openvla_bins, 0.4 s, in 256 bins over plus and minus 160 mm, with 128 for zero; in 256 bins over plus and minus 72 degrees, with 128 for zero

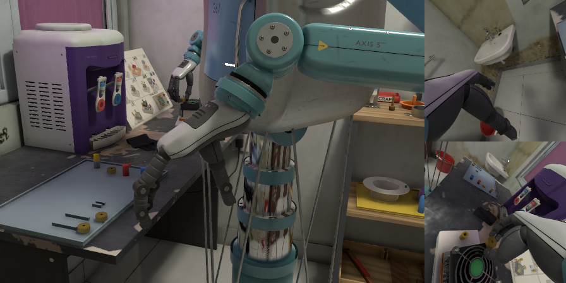R -111 -160 1532, -2 95 30, -73 19 -66, 26, tips 15 26 124, 24 67 125, 6 67 125. L -31 81 534, -2 95 31, 90 -12 41, 96, tips 15 12 123, 21 -106 124, 4 -106 125. Base. Camera 1163, 2 -95 -31

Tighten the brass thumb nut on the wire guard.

127 128 127 130 47 103 69 128 128 128 128 128 128 128 128 128 128 128 128 128 128 128 255 128 128 128 128 128 128 128 128 128 128 128 128
